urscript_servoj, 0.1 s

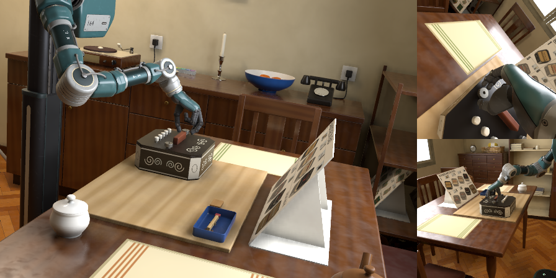R joints 38 22 -70 108 17 -74 47, 459 80 879, 0 -2 -100, 89 46 -1, 30, tips 15 24 125, 24 69 126, 7 69 125, -10 40 63, -22 39 57. Torso joints 787. Base. Camera 1114 -1374 1321, -35 89 -28, 91 40 13
servoj([0.6634, 0.3865, -1.2175, 1.8819, 0.2903, -1.2937, 0.8198])
rq_move(175)
set_thumb([0.015, 0.024, 0.125])
set_index([0.024, 0.069, 0.126])
set_middle([0.007, 0.069, 0.125])
set_ring([-0.010, 0.040, 0.063])
set_little([-0.022, 0.039, 0.057])
set_torso([0.787])
set_base([0.000, 0.000, 0.0000])

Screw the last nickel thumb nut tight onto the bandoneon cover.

servoj([0.8104, 0.4879, -1.2990, 1.8230, 0.7120, -0.9942, 0.3179])
set_index([0.024, 0.070, 0.126])
set_ring([-0.010, 0.040, 0.065])
set_little([-0.022, 0.039, 0.059])
set_base([0.000, 0.000, 0.0001])
